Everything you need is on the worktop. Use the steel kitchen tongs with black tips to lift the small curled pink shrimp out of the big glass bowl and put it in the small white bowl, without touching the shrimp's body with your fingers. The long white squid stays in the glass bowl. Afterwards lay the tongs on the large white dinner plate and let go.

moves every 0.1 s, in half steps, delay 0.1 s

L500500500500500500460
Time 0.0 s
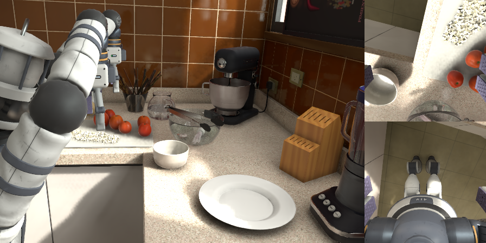C519 R450567433500600500537500407120e452539372 L442567520500600500463500593120e416541467

L510506507502506497460
L525516520506514492460
L535524530509522487500
L542524534510526485500
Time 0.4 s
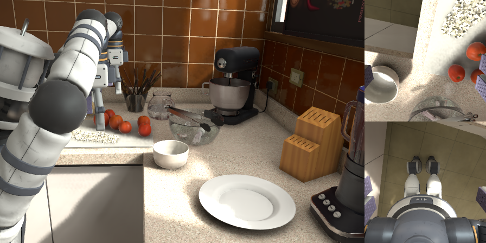C519 R450567433500600500537500407120e452539372 L445569523504600502470499595120e416541468

L545522534511528484460
L549522534514532480462
L551522536514532480500
L552522537514532480500e508506513
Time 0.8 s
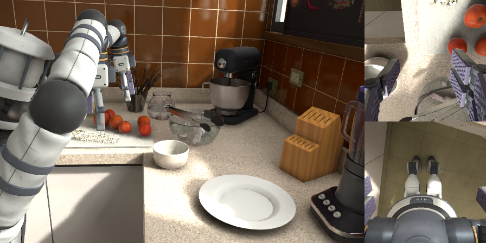C519 R450567433500600500537500407120e452539372 L455574531517598508492493599060e416542470

L554522538514532480500
L554522538513532482500
L554520538514532480500
L554520538514534480500
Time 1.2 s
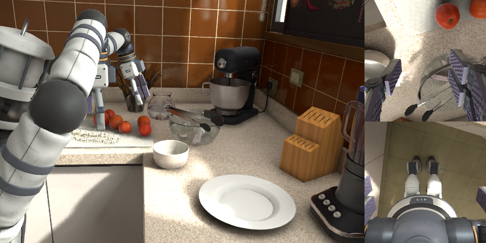C519 R450567433500600500537500407120e452539372 L467579539532594511514484598060e418543474

L554518535514534480500
L554520535514532480500
L554518535512532479500
L551518536511532481500
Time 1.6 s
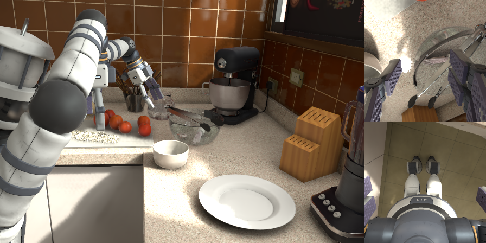C519 R450567433500600500537500407120e452539372 L478583547547588510534472590060e418545483

L548516533513532482500e504524547
L547516530513532482500e507530546
L542514527511528481500
L538512526510526482500
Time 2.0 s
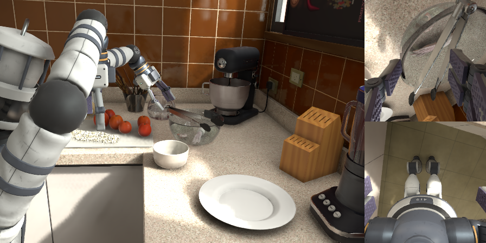C519 R451567433500600500537500407120e452539372 L488587554559581504550460576060e418551494

L533510523509522487500
L526510518507518490500
L518506510504512491500
L507502505
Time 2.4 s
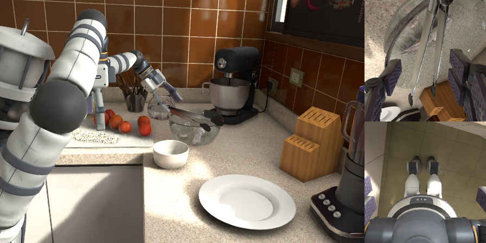C519 R451567433500600500537500407120e452539372 L494589558566575499558451566060e419558504

hold
hold
L502502501
L509510501
L517520500
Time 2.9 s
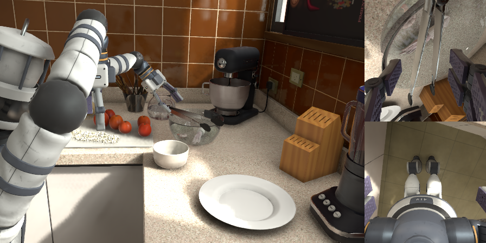C519 R450567433500600500537500407120e452539372 L495589558567574498557450565060e418559505

L526528498
L528530498
L524528500
L519522501500500500483
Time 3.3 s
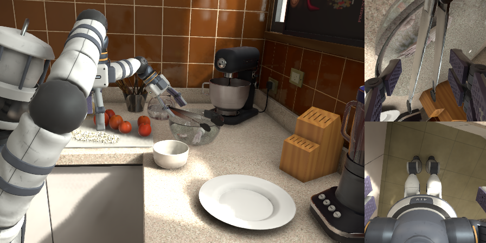C519 R450567433500600500537500407120e452539372 L500595558567574498557450565060e421563506

L514514500
L510510497
L503506492494494501500
L499502487488488504500
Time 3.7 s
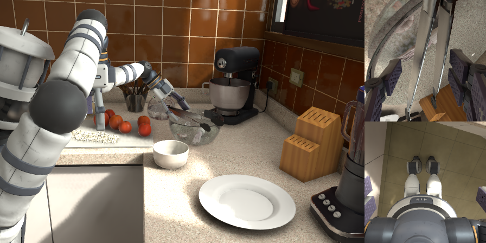C519 R450567433500600500537500407120e452539372 L503598558567574498557450565057e423567507

L498504479484482506500
L500504476481478506500
L502504472478478504500
L503504475479478502505
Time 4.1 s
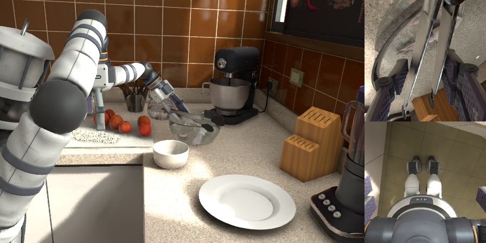C519 R450567433500600500537500407120e452539373 L503599554565576498550460577044e424563503

L504504476480478501500
L506502477483482500500
L505500486487496501500
L502500497493508500490
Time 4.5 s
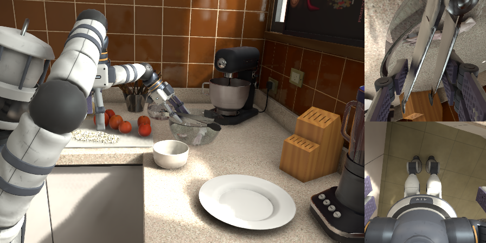C519 R450567433500600500537500407120e452539373 L504600549565576497537472589045e424560498

L500500503497510500460
L500500503497508500460
L500500500498504499462
hold
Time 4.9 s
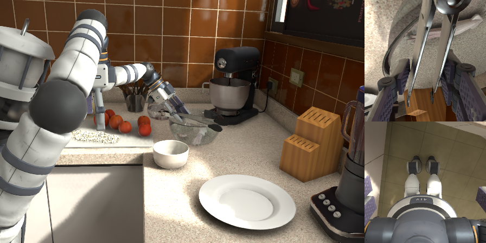C519 R450567433500600500537500407120e452539372 L504600549564576490542476588019e424564503

hold
hold
L498498503500500500495
hold
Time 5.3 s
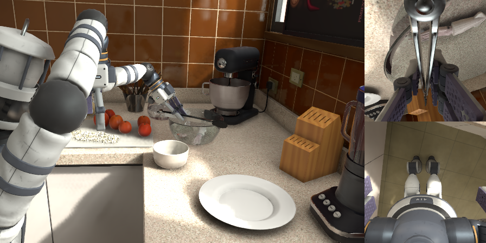C519 R451567433500600500537500407120e452539372 L504600548565576490542476587012e424564503

hold
hold
L494482508509502501500
L488468514519506504500
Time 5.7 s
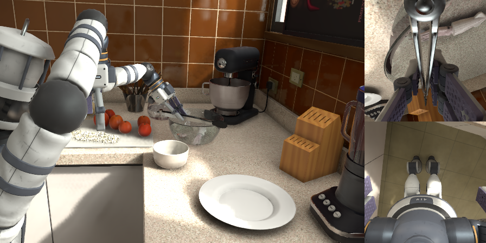C519 R451567433500600500537500407120e452539372 L504600549564576490543476587012e424564503

L485460519525508503500
L486458517527510504500
L486460517530512506500
L485462519533512506500
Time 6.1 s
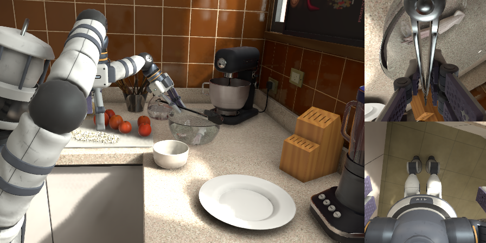C519 R450567433500600500537500407120e452539372 L501591552561580500550462578012e423563503

L485460519534514504500
L486460517534514507500
L487464518536514508500
L489464516534516507500
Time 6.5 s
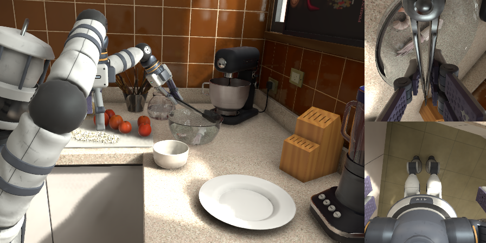C519 R450567433500600500537500407120e452539372 L498583556556581515560447560012e422560501

L488464514533516509500
L491466513533516509500
L495470511532516510500
L497472508534516511500
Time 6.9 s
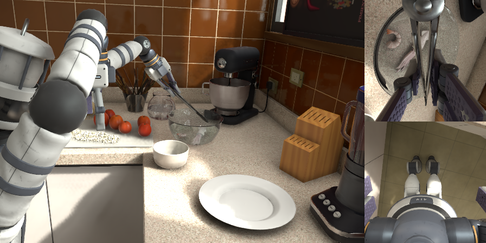C519 R450567433500600500537500407120e452539372 L495576559554580528570439537012e421557498

L501476506532516513500
L504480505531516512500e511500481
L507484505530518513500
L509484501531518515500
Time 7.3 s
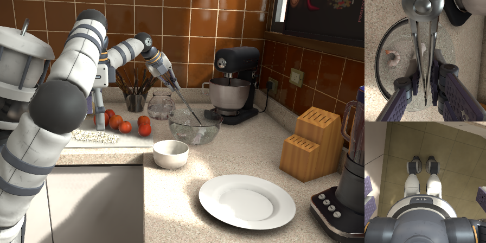C519 R450567433500600500537500407120e452539372 L495571560550577541580441513012e423556495

L511484498531518515500
L511486498530518513500
L514488498529518515500
L514490498527518517500
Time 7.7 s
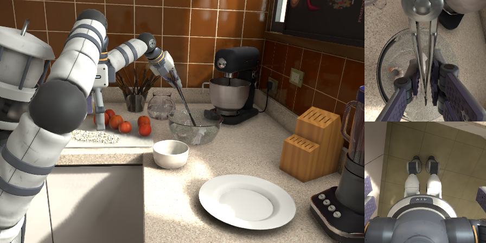C519 R450567433500600500537500407120e452539373 L498568560547572551587451489012e425556491

L516494494529518518500
L516494494530518516500
L517496493529518515500
L517498493527518517500
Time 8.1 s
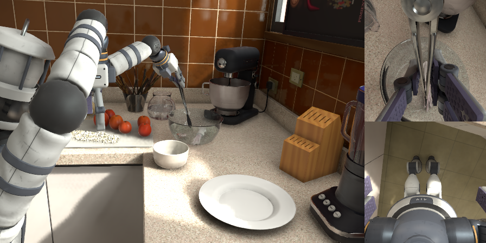C519 R451567433500600500537500407120e452539373 L501566559545566560589468467012e427556486

L516502491526516516500
L516504491524516514500
L513506492521514515500
L512510494520512514514
